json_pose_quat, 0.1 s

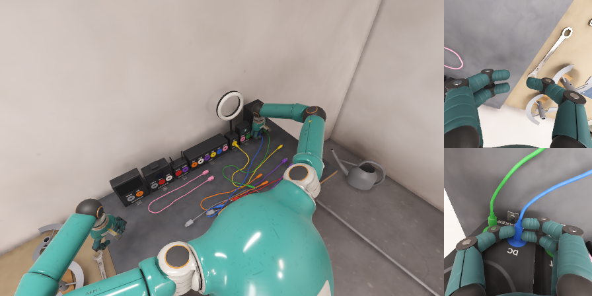R 572 -494 40, 17 -22 -96, -18 95 -25, 8, tips 0 -13 129, 12 13 130, -12 12 130. L 378 396 146, 11 6 -99, -42 91 1, 24, tips 0 21 130, 12 -20 131, -12 -20 131. Base. Camera -185 217 994, 60 -35 -72, -56 -83 -6
{"right": {"position": [0.572, -0.494, 0.040], "rotation": [0.076, -0.098, 0.985, -0.118], "gripper": 0.008, "thumb": [0.000, -0.013, 0.129], "index": [0.012, 0.013, 0.130], "middle": [-0.012, 0.012, 0.130]}, "left": {"position": [0.378, 0.396, 0.146], "rotation": [0.059, -0.212, 0.975, 0.017], "gripper": 0.024, "thumb": [0.000, 0.021, 0.130], "index": [0.012, -0.020, 0.131], "middle": [-0.012, -0.020, 0.131]}, "base": [0.000, 0.000, 0.000]}

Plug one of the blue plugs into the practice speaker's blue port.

{"right": {"position": [0.573, -0.494, 0.040], "rotation": [0.077, -0.099, 0.985, -0.118], "gripper": 0.023, "thumb": [0.000, -0.021, 0.130], "index": [0.012, 0.020, 0.131], "middle": [-0.012, 0.019, 0.131]}, "left": {"gripper": 0.025}}
